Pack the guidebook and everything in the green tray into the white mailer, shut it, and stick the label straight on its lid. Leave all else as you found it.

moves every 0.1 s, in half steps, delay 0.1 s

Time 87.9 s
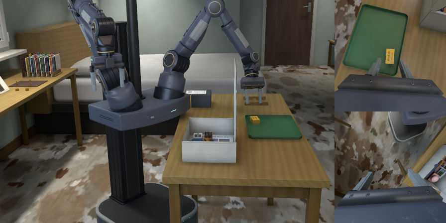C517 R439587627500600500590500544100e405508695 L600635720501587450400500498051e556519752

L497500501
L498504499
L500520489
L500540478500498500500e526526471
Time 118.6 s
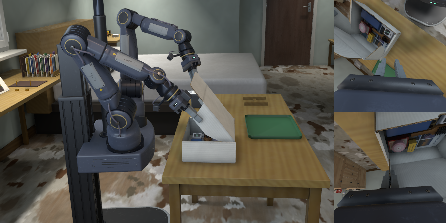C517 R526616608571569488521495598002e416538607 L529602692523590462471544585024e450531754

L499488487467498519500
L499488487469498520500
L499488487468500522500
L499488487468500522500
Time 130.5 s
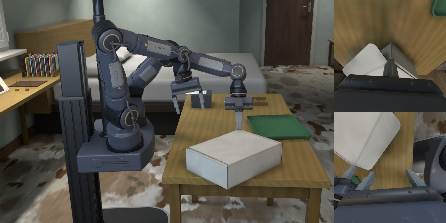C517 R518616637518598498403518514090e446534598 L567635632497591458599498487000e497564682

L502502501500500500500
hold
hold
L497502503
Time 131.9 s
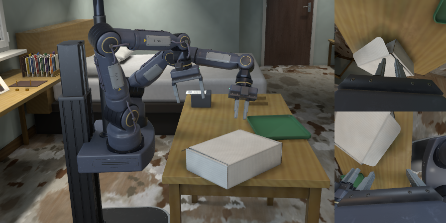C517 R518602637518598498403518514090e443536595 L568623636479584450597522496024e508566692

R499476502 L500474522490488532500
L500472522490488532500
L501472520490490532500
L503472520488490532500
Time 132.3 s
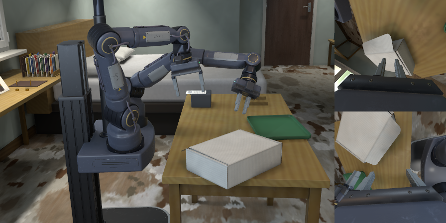C517 R519597637518598498403518514090e443536595 L568618640466574442591542501024e514570697

L503472520488488532500
L502470522490488532500
L502470522490488532500
L503472520490488532500
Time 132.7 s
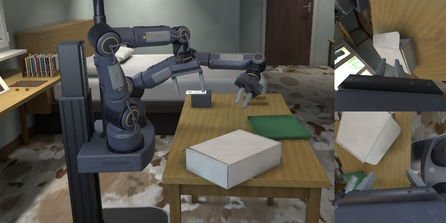C517 R519597637518598498403518514090e443536595 L569612644455560434578563504024e520576704

L502476516490490526500
L501480513492492521500
L499488508496496511500
hold
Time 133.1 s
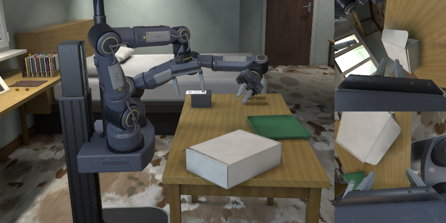C517 R519598637518598498403518514090e443536595 L571607648450546426563577505024e524579709

hold
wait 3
L497498503
hold
hold
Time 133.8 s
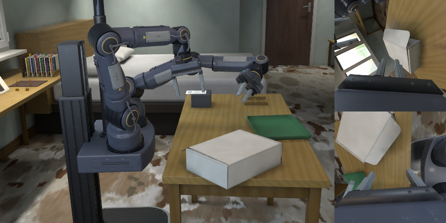C517 R519598637518598498403518514090e443536595 L571607648450544426562578504024e524579710

L497500501
hold
R496504488500504500500 L496502500500504496526e497504490
R495514462501514503500 L491506501501508485500
R496524434502522505500 L488510498503512475500
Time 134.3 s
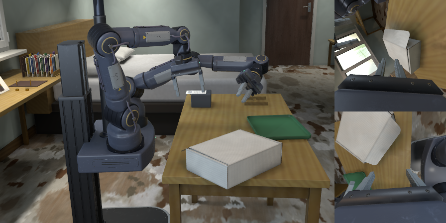C517 R518598635518598497403518516090e442536594 L570608648449546427564577503024e523579708

R496530417504528506500 L486512497505516470500
R497532409504530506500 L486514497506518468500
R496534406504532506500 L488514498504518467500
R494536405502532507500 L488514498504520467500
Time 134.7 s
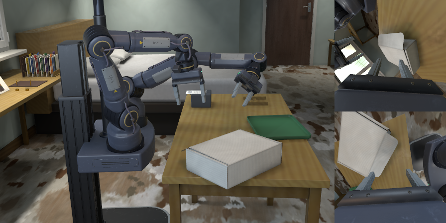C517 R518604619513599498407513533090e438537592 L568610647452557433577563499050e520575705

R495534408502530507500 L486514497504520467500
R496534406502532505500 L488514498505518465500
R495532408502532505500 L490514498505518465500
R495532408502530507500 L493514497505518465500
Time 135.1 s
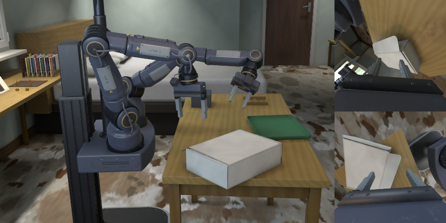C517 R517612599507600498417507555090e437537594 L566614646459570441590543488050e514568701

R497532409502530507500 L498516495504518467500
R496540415502530505500 L500516494506518468500e471484474
R497552424502526505500 L503518493506518468500e472486472
R496560443501520503500 L506518490505518465500e473486475
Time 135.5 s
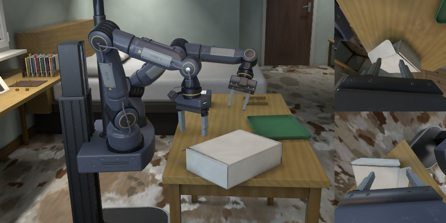C517 R517621577501600500432501574090e449532602 L566618645472582450595518475050e506562695

R499558470 L510518491505518465500
R497542490500504500500 L510518491504518467500
R498518499 L511518489504518467500
L511518487505518465500
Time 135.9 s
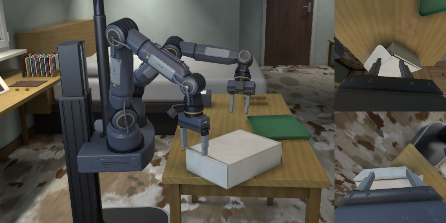C517 R517632571500600500438500578090e458532604 L568622642484588455593499464050e502560692

L511518489505518465500
L513518490504518467500
L513518490504518467500
L511516487504518467500e474494479
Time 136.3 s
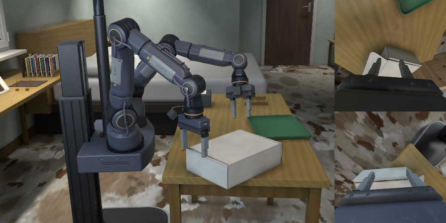C517 R517632571500600500438500578090e459532605 L571626639503591460583475450050e496557688

L511516487505518465500
L511516487505518465500
L511516489504518467500
L511514489503516469500
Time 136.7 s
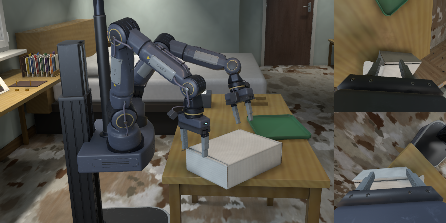C517 R517632571500600500438500578090e459532605 L574630637518590461569460440050e492556685

L510510491503514475500
L505506493502510484500
L501502498501504492500
hold
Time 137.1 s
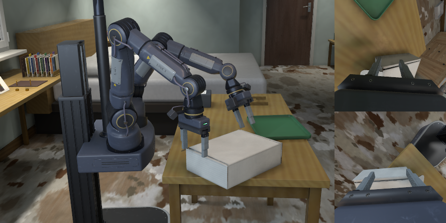C517 R517632571500600500438500578090e459532605 L576633634530587461555451432050e489555684

hold
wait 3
L499498504
hold
hold
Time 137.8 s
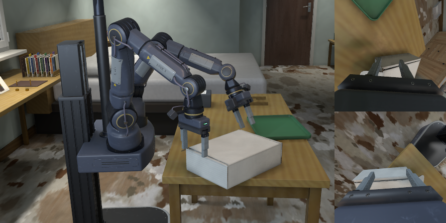C517 R517632571500600500438500578090e459532605 L576633634531587461554450432050e489554684

hold
hold
Le514494520
Re506500507 Le522490537
Le526488542
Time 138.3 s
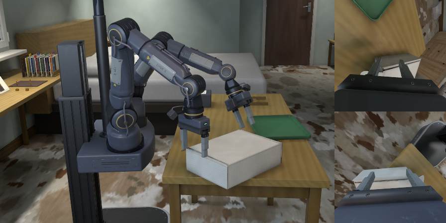C517 R517632571500600500438500578090e459532605 L576633635531587461554450432050e490554685

Le524492537
Le525494535
Le525498535
R499510502 L503508497e526508523
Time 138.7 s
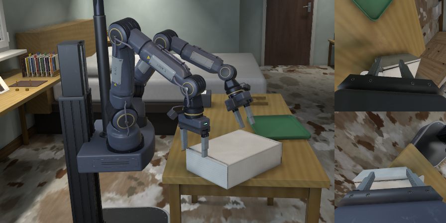C517 R517632571500600500438500578090e460532605 L576633635531587461554450432050e496551696

R501526503 L509522488e525520503
R503544503 L510538480
R502554505 L511548476
R502550505 L511544476
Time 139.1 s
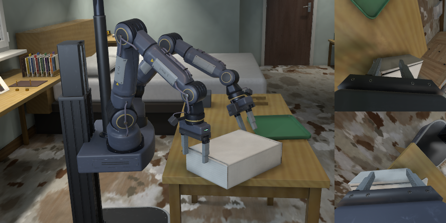C517 R517639571500600500438500578090e465533607 L578639631531587461554451432050e500555695

R504540506 L505536481
R506524507 L497520486
R507510509 L493508491
R508500512 L490500492
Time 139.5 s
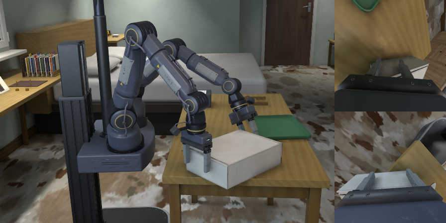C517 R519647572500600500438500578090e473535607 L579645627531587461554450432050e503561691

R507498509 L490500494
R504498506
R502498505500498500500 L494498500500498500500
R503498508500494500500 L487498512499494502500
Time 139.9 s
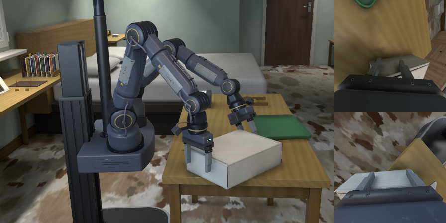C517 R520647573500600500438500578090e474535608 L578645626531587461554450432050e502561691

R506498513500488500500 L477498527499490502500
R505496519500484500500 L469498542500484500500
R507496522500480500500 L462498549500480500500
R508496524500478500500 L454498557499476502500
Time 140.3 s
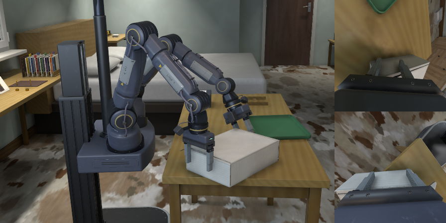C517 R521647575500600500430500571090e474535608 L573645635535587465561450438050e497554693

R511496528500474500500 L450498562499474502500
R514496531501472498500 L446498567500472500500e440460500
R515496534501472498500 L444498566500470500500e435462496
R516496536500470500500 L442498568499468502500e435466496
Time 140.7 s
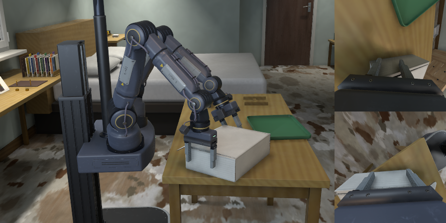C517 R523647580500600500418500557090e474534608 L563645649541587472571450451050e485545695

R520496538500468500500 L440498567499468502500
R521496540500468500500 L441498565500468500500
R521496540500470500500 L443498559500470500500
R520496542500472500500 L444498556500470500500
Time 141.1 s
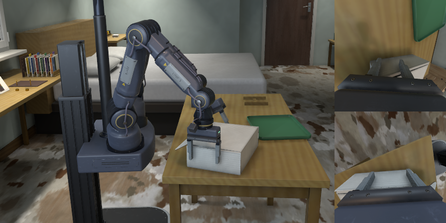C517 R527647586500600500408500540091e475534609 L553645661546587480579450465051e475541694

R521496540500472500500 L447498553500470500500
R520498538500476500500 L453498544499474502500
R518498537500478500500 L457498539499476502500
R515498534500480500500 L464498533500480500500
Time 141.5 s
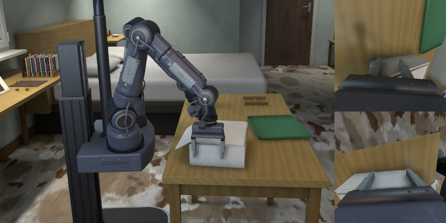C517 R532647594500600499402500520091e477535611 L542645673549587490585450482050e461538692

R511498528500484500500 L469498524500484500500
R505498519 L482498512498490499500
hold
L498498499
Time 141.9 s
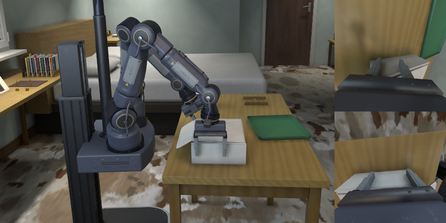C517 R533647597500600499401500513090e478535612 L538645676550587494586450489050e456538691

L498498499500498500500
hold
hold
R497482492 L497488520497498503529
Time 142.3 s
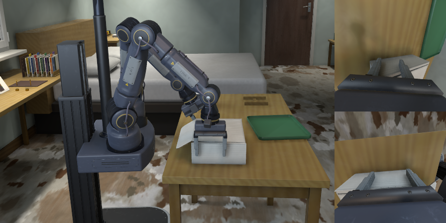C517 R533647597500600499401500513090e478535612 L538645676550587494586450489050e456538691

R495464479 L493480540494496504500
R495440474500500500500 L487482538489494513500
R495422479 L485486522483490521500e523478558
R495412485 L486488514479488526500e527482558
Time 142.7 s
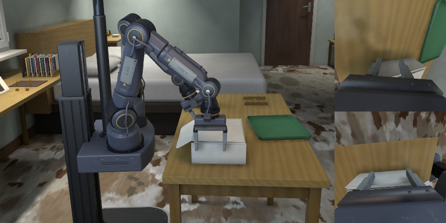C517 R533639593500600500401500513090e473534610 L536642682544589490589455494054e457534699

R496412488 L485486511477486527500
R497426490 L486486509477486527500
R496446494500500500500 L484486509477488527500
R497470497 L486486509477488527500
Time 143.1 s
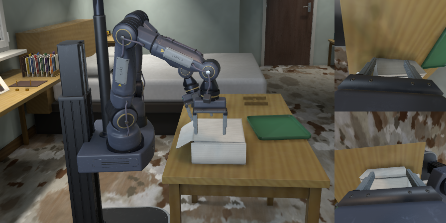C517 R532621590500600500401500513090e462532607 L533640684525594477597477511079e464531714

L486486509477486527500
L486486509478486528500
L486484509477488527500
L484484509477488527500
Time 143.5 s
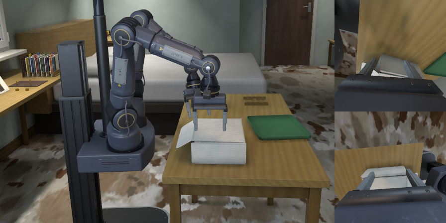C517 R532620590500600500401500513090e461532606 L531637686511593465598497522079e467530721

L484484509477488527500e518504520
L486484508477486527500e520504514
L487486506479486526500
L485490505479488526500
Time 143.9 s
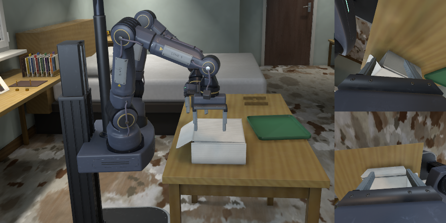C517 R532620590500600500401500513090e461532606 L528633687495585448592523530079e473531727

L483494500477488527500
L484498496477488527500
L482502495477486527500
L483504494477486527500
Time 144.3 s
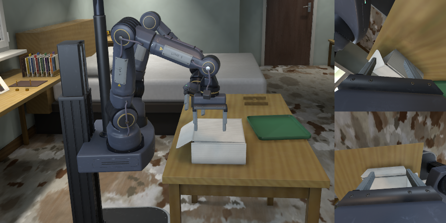C517 R532620590500600500401500513090e461532606 L525633687486575435584544532079e478533729

L483504494477488527500
L482504491477488527500
L484504492477488526500
L484504492477486527500
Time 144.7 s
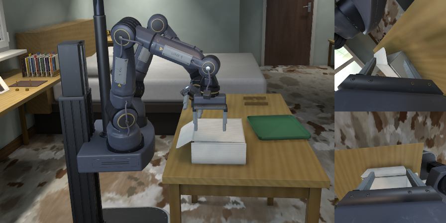C517 R532620590500600500401500513090e461532606 L521634685479557420568567530079e488537731

L485504494478486528500e544526498
L485504494477488527500
L485504494477488527500
L486502492477486527500
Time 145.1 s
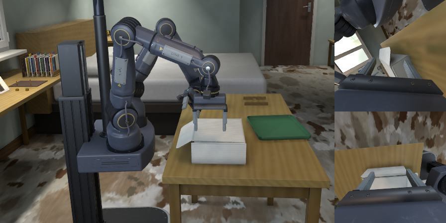C517 R532620590500600500401500513090e461532606 L519635683477540411552582524079e495541731

L486502492477486527500
L485504494477488526500
L489504496477488526500
L489502496477488527500
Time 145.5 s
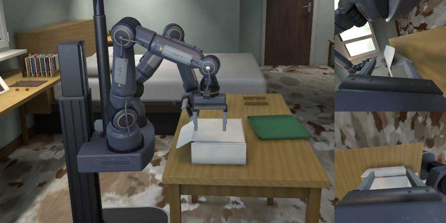C517 R532620590500600500401500513090e461532606 L516636682481518403530595511079e507550734

L489502496479488526500
L488502498482488523500e533538504
L490502498485492518500
L496500499492496510500
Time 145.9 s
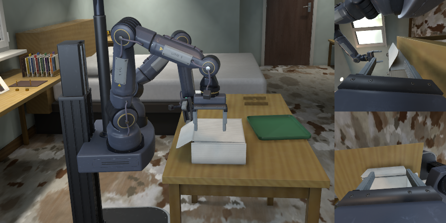C517 R532620590500600500401500513090e461532606 L514637681487503401514599501079e512557735

L498500499
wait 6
L498500499
hold
hold
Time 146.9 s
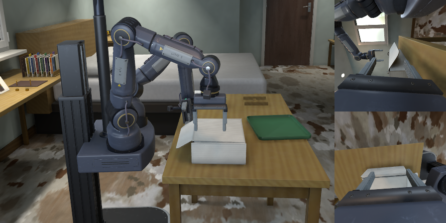C517 R532620590500600500401500513090e461532606 L514637681488500401512599499079e514559735

hold
L496498483
L494498466
L493500457
L493500457
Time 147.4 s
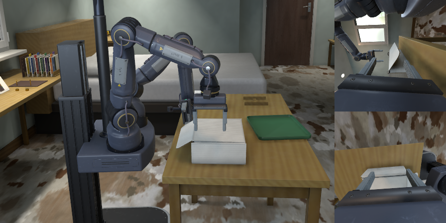C517 R532620590500600500401500513090e461532606 L514637677487500401512599499079e514559734

L493498457
L493498463
L495500479
hold
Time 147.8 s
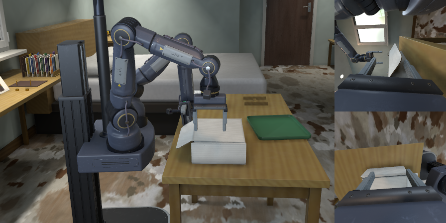C517 R532620590500600500401500513090e461532606 L513637668487500401512599499079e514559729

Le501500492
L499498502500500500460
L498498499500500500460
L497498501500500500460
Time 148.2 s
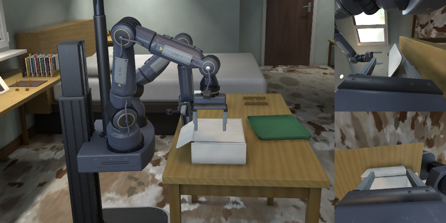C517 R532620590500600500401500513090e461532606 L513637667487500401512599499079e514559728

L497498501
L497500501500500500460
L499500502500500500460
L499498502498500499460
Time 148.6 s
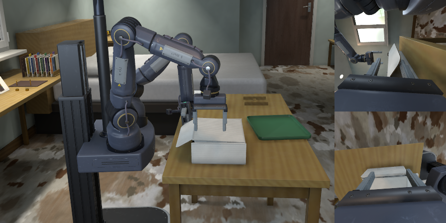C517 R532620590500600500401500513090e461532606 L512637667487500401512599499047e514559728

L499498502498500499461
hold
L498500499
hold
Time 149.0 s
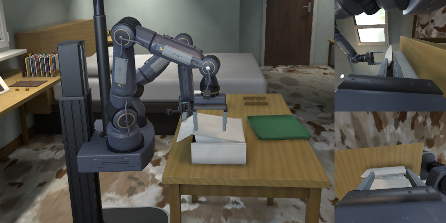C517 R532620590500600500401500513090e461532606 L512637667487499401512599498006e515559728

L500500500
L500498500
L500486500500500504500
L502474501502500507500
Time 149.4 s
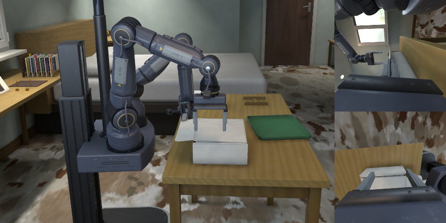C517 R532620590500600500401500513090e461532606 L512637667487500401512599498002e514559728

L502466501501500509500
L500470500
L500480500500498504500
hold
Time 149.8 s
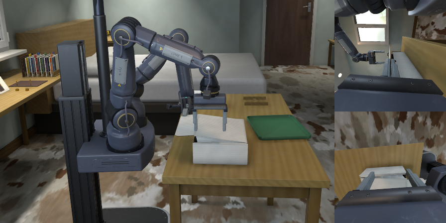C517 R532620590500600500401500513090e461532606 L513630667487500401508600499002e510553729

hold
hold
R494478504500500496500 L504482501497500490500
R489458506498500493500 L508468501497500480500
R486446509498500493500 L510464502496498473500
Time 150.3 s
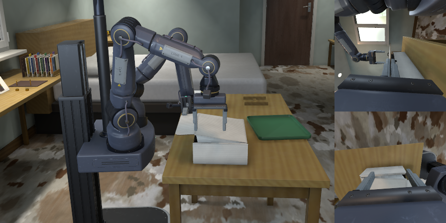C517 R532618590501600500401501513090e460532606 L513629667487500401509600499002e508552730

R486448509498500493500 L513474501496498471500
R488448515499500491500 L515480499494500470500
R488452521499500491500 L515484499494500470500e491494496
R489460534500500494500 L515486499494500470500e493496495
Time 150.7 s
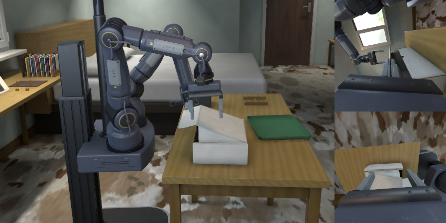C517 R529607592507600499401507513090e449532601 L516623667487500401530595496002e504548732

R490470541500502494500 L515488499495500468500
R494484549498502493500 L515492499495500468500
R494498554 L515496499495500468500
R498508555499500497500 L515498499495500468500
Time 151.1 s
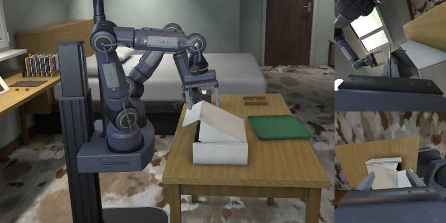C517 R528601601512599498402512513090e443534598 L520621666487500401550586494002e503547732

R500512556 L515500499495500468500
R499512553501500496500 L513502499494498470500
R498512555501500496500 L513502499495498468500
R499512553 L511500498496498473500
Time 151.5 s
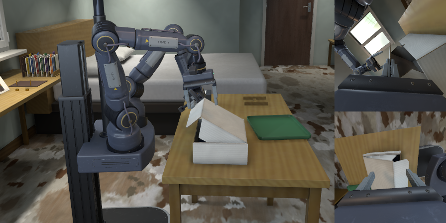C517 R528604613514599498402515514090e444534598 L524622666487500401570571491002e504549732

R499512553499500497500 L509500499496500477500
R498512555 L506500500498500484500
R499514553501500496500
R499522547501500496500
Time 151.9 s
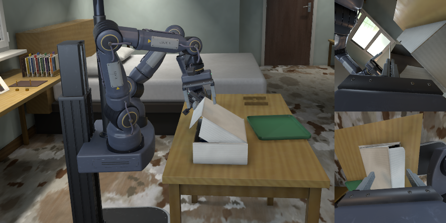C517 R528606623516599497402516513090e446534599 L525622666487500401578561490002e505549732

R499530540
R500538528
R499540515
R498526506
